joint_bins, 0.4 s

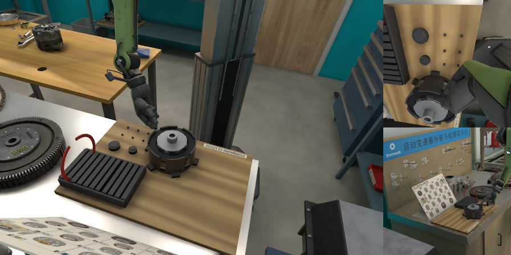R joints -58 41 73 27 -143, 105 -456 97, 97 13 -22, -22 2 -97, 2, tips 15 35 123, 17 59 125, 6 45 63, -10 43 55. Torso joints 927. Base. Camera 655 -702 617, -61 44 -66, 53 84 7

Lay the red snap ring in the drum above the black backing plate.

109 149 121 173 124 10 128 127 129 127 130 128 128 126 133 128 127 132 128 128 128 128
